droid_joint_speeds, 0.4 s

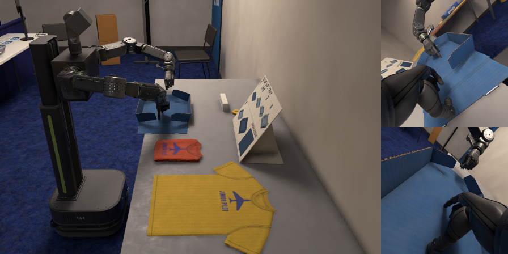R joints 100 39 -118 100 119 -34 -38, 495 -67 13, 1 2 -100, 17 99 2, 57, tips 12 -11 102, 16 81 106, 5 37 63, -8 34 56, -18 33 50. L joints 94 57 -105 85 137 -63 -78, 516 227 48, 0 -12 -99, 0 99 -12, 19, tips 14 -17 91, 14 -62 91, 5 -37 62, -8 -34 56, -18 -33 50. Torso joints 603. Base. Camera 628 -1746 808, 2 89 -46, 100 -2 1

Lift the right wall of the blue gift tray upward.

[0.00, 0.00, 0.00, 0.00, 0.00, 0.00, 0.00, 0.37, 0.000, 0.011, 0.003, -0.005, -0.002, 0.001, 0.000, 0.000, 0.000, 0.000, 0.000, 0.000, 0.000, 0.000, 0.000, 0.00, 0.00, 0.00, 0.00, 0.00, 0.00, 0.00, 0.76, 0.000, 0.000, 0.000, 0.000, 0.000, 0.000, 0.000, 0.000, 0.000, 0.000, 0.000, 0.000, 0.000, 0.000, 0.000, 0.000, 0.000, 0.000, 0.000]
